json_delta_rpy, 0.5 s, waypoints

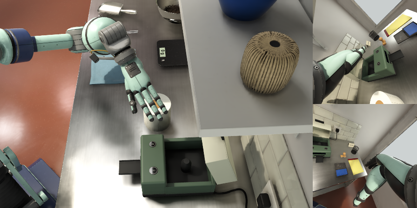R 382 46 408, 0 0 -100, 100 0 0, 96, tips 15 -12 123, 21 106 124, 4 106 125, -13 107 122. L 476 486 204, 25 19 -95, -90 40 -16, 31, tips 55 -104 74, 27 -145 95, 5 -154 102, -18 -142 101. Camera 915 84 923, -44 45 -78, 73 68 -2

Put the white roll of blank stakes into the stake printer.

{"right": {"position": {"x": -0.3, "y": -0.2, "z": 0.0}, "rotation": {"roll": 0.0, "pitch": -0.1, "yaw": 0.0}}, "left": {"position": {"x": -62.8, "y": 40.3, "z": -63.3}, "rotation": {"roll": 21.7, "pitch": -0.3, "yaw": -18.9}, "index": {"index_x": 0.0, "index_y": -0.3, "index_z": 0.0}, "middle": {"middle_x": 0.2, "middle_y": 0.6, "middle_z": -0.6}, "ring": {"ring_x": 0.3, "ring_y": -3.2, "ring_z": -4.2}}}
